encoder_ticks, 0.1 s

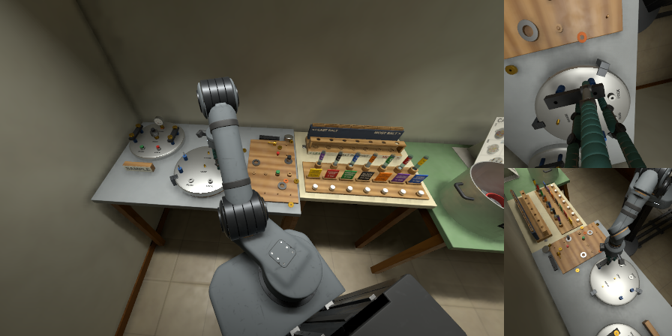R joints -19 32 44 95 -10 48 65, 606 -27 118, 1 3 -100, -100 4 -1, 41. Torso joints 824. Base. Head -28 51. Camera 7 133 832, 55 -30 -78, -47 -88 0
1830,2408,2544,3129,1936,2594,2791,41,824,0,0,2048,1729,2630

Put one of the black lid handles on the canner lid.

1828,2410,2555,3130,1940,2579,2794,31,824,0,0,2048,1729,2630
